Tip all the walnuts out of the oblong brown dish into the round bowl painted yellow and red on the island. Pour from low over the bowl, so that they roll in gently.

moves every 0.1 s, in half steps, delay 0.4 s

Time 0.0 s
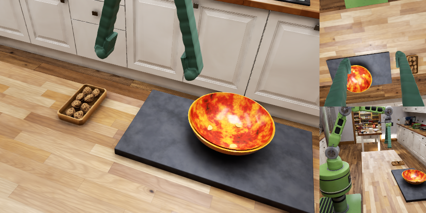C541 R495571358500600500407500536140e462480268

hold
R494504506
R487512517502500499500
R473524536504500499500
R458536554504500499500
R448544568506500498500
R444550576508500497500
R444550574508500497500
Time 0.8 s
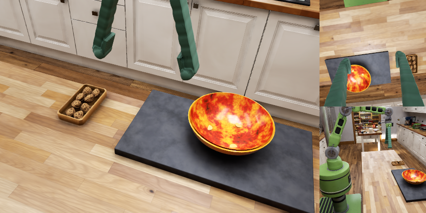C541 R490575364501600502407500536140e462481270

R444550574508500499500
R444550576508500499500
R444550576508500499500
R444552576508500499500
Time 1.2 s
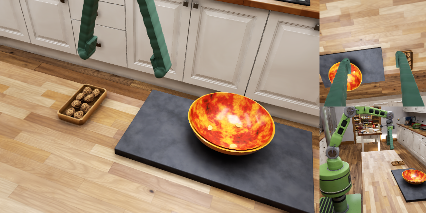C541 R480584378503600504407501536140e459487281

R446554575510500498500
R446554573510500498500
R446554573508500499500
R450558573508498497500
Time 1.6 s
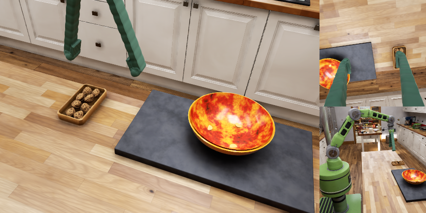C541 R467596394504600509407501536140e454495293

R452560573509498497500
R451560571510500498500
R453562570510500498500
R458570571508500499500
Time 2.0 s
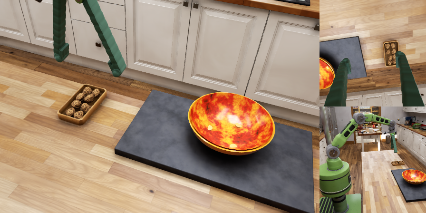C541 R456608410506599513407501536140e449506305

R461574568508500499500
R467576561510500498500
R477578553510500498500
R487568539
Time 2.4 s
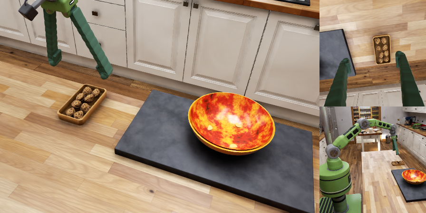C541 R444624427508598518407501536140e443522316

R496550525506500500500
R500526513
hold
hold
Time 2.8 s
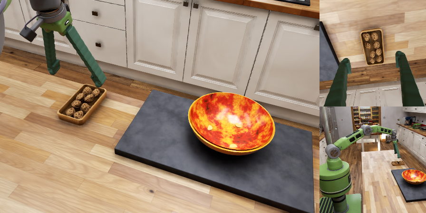C541 R440639437509597522407500536140e440539324

hold
hold
hold
R503518503500500500480
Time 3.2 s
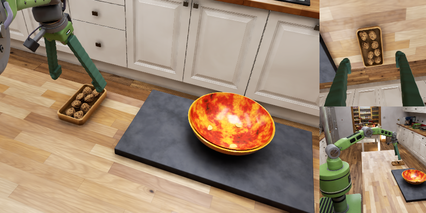C541 R440642438509597524407500536140e440540325

R505540507
R507564512
R507576514
R505570515
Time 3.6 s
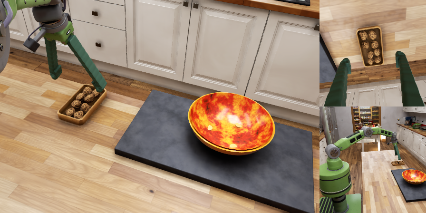C541 R440645439509597524407500536140e440541325

R505554513502498499460
R503534509502498499460
R502522506502500499460
R501510504500500500460
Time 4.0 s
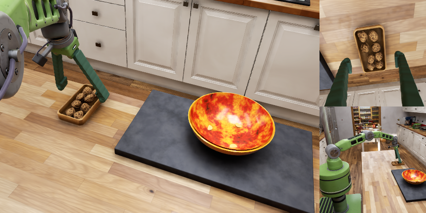C541 R441659441509597524407500536123e441553328

R500504500500500500460
R501500502500500500490
R500500500500500500490
R500500500500500500490
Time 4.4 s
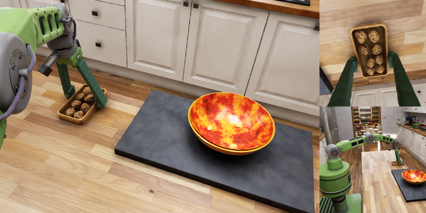C541 R442663442509597524406500535096e441559329

hold
hold
hold
hold
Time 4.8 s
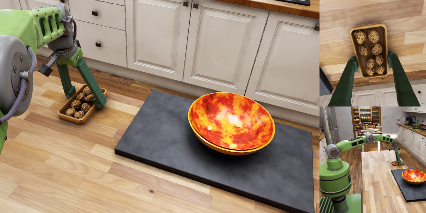C541 R442663442509597524406500535095e441559329

R500472500
R502440499
R513410495500494500500
R530402489500488500500
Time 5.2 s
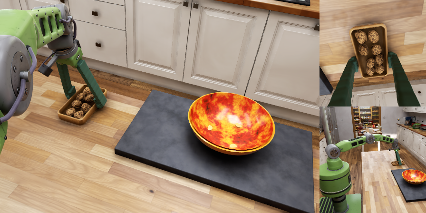C541 R442663442509597524406500535095e441559329

R550406484500480500500
R564418477498474501500
R576436475498470501500
R585452471498466501500
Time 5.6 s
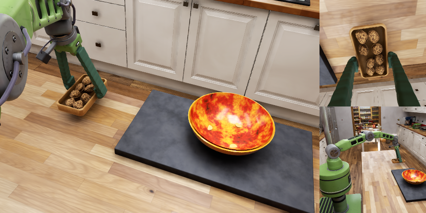C541 R445647442508596525405500531095e443546327

R590470467498464501500
R590482465499462498500
R588492466499462498500
R586496467497464499500
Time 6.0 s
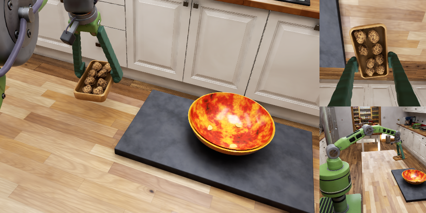C541 R463632435501596526400499505095e454530321

R585500465497464499500
R581500464500466500500
R563498469500474500500
R541496479499482498500
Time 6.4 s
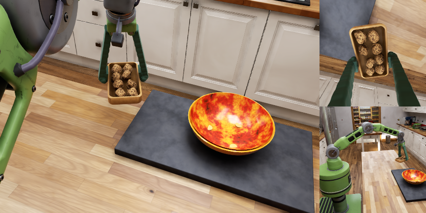C541 R480630429495597526402500480095e466525316

R517500489
hold
R500498500
R500498500
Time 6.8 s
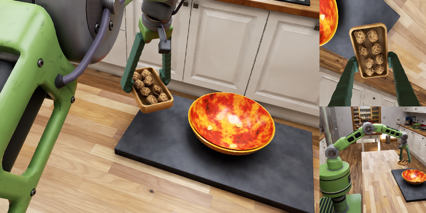C541 R495630422489596524408500461095e475525314

R504498499500498500500
R517498494500492500500
R535498490500486500500
R562500482500476500500
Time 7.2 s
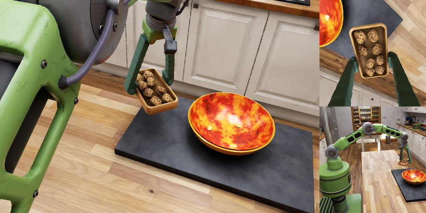C541 R495631422490597524408500460095e475525314

R580498473500468500500
R588498468501464502500
R588498466500462500500
R584500461499462498500
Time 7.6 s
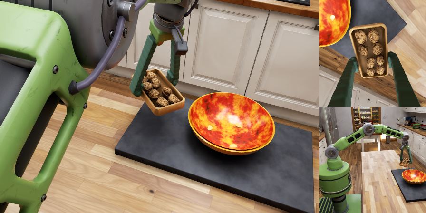C541 R503630420488597522413500450095e480527313

R582500455499464498500
R577498449499464498500
R571498444497464497500
R565494444495464491500
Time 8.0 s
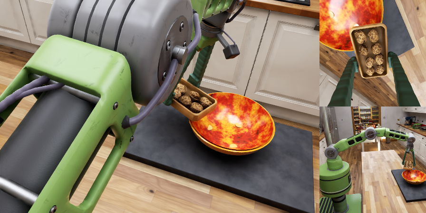C541 R522630412481597518431500427095e493537313

R562492448493466486500
R558490453491470480500
R555494465489474476500
R553500476490476472500
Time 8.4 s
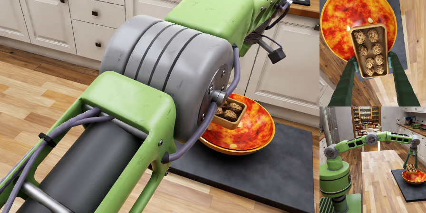C541 R538630401479597511454500411095e502545310

R553510487491478469500
R553516500492482467500
R555524510493484464500
R552526519495484463500
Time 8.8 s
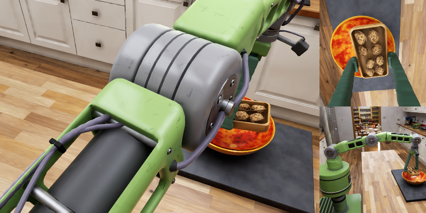C541 R550629392494600501474500404095e502545310

R547524523497486463500
R537520527497490463500
R529514528497492463500
R515508522498494460500
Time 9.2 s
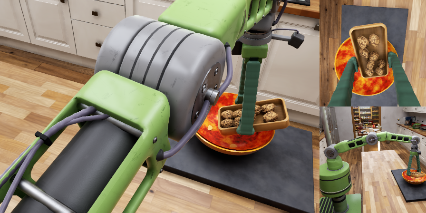C541 R564635394523597497488499401095e498545313

R503502514498496460500
R490496508499498462500
R487496505499500462500
R486494503498500465500
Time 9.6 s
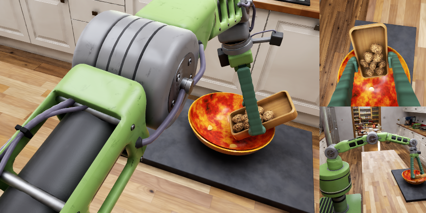C541 R569638398546589496493499400095e491543316

R486492503498500465500
R488492502498500467500
R490492502497500469500
R489492500499500473500
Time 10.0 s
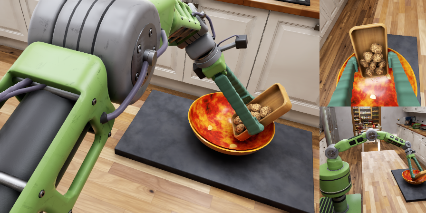C541 R567637399569572496494500400095e481539319

R489494500499500475500
R487492500497500475500
R489494500497502475500
R490498502499500475500
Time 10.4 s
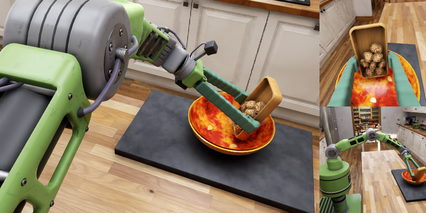C541 R565635399585552495494500400095e474543322

R488496502499500475500
R485494501497500475500
R485492501497500475500
R487490498499500473500
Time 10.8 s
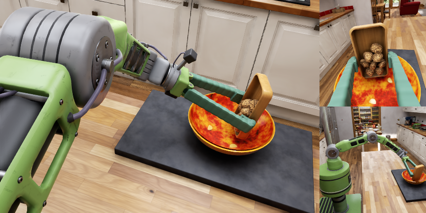C541 R563634400592538494494500400095e469550326

R485488501499500473500
R484488502497500475500
R485488501497500475500
R487486498499500475500
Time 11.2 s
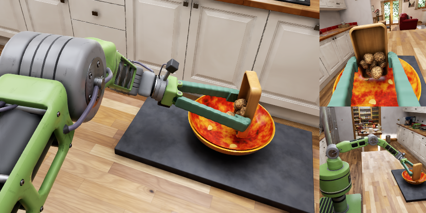C541 R559632400598517494494500400095e465560328

R485484501499500475500
R488484502498500477500
R492486501498500482500
R496490499
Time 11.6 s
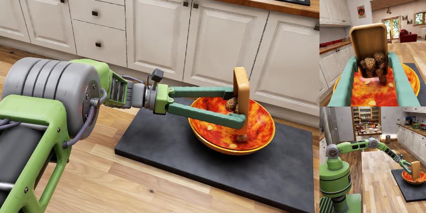C541 R557630400600501494494500400095e463570330

hold
hold
hold
hold
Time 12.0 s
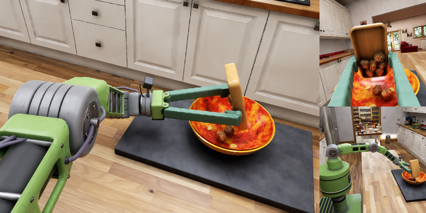C541 R555627400599488494494500400095e462578330

hold
hold
hold
hold
